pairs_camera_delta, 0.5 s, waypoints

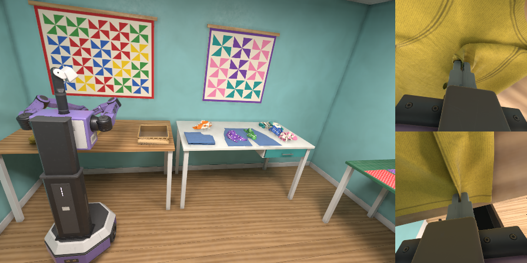R -1025 106 1658, -10 91 40, 99 5 12, 3. L -1119 -13 1906, -9 91 39, 79 -17 58, 4. Base. Camera 881, 9 -91 -39

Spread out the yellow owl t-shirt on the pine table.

R: position x=+3 y=-3 z=-1 rotation rx=-0.2 ry=-0.7 rz=-0.5 grip=-3 | L: position x=+4 y=-7 z=-2 rotation rx=-0.1 ry=+0.0 rz=+0.1 grip=+2 | base forward=+0 left=+0 turn_left=+0.1
